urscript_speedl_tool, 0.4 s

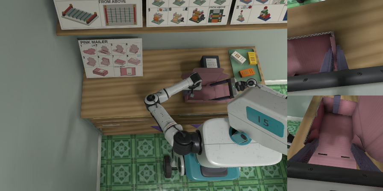R 499 1374 546, -79 62 0, 1 0 100, 103. L 304 1377 533, -4 100 0, -100 -4 1, 9. Base. Camera 2203, 0 93 36, 100 0 0

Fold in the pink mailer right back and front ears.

speedl(in_tool([0.022, -0.001, -0.019, -0.01, 0.00, 0.00]), a=5) # right
rq_move(70) # right
speedl(in_tool([0.000, 0.000, 0.000, 0.00, 0.00, 0.00]), a=5) # left
rq_move(244) # left
set_base([0.000, 0.000, 0.000])
